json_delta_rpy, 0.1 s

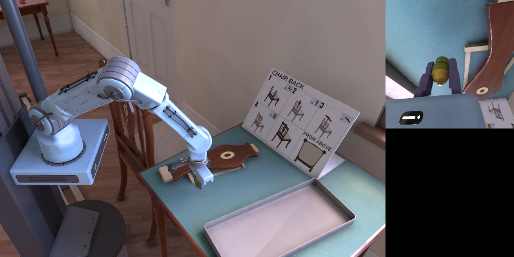R 576 -115 776, -1 0 -100, -47 88 0, 28. Base. Camera 568 -906 1645, -1 78 -62, 100 1 0

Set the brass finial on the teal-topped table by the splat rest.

{"arm": {"position": {"x": -0.2, "y": 0.1, "z": -7.9}, "grip": 0.00}}
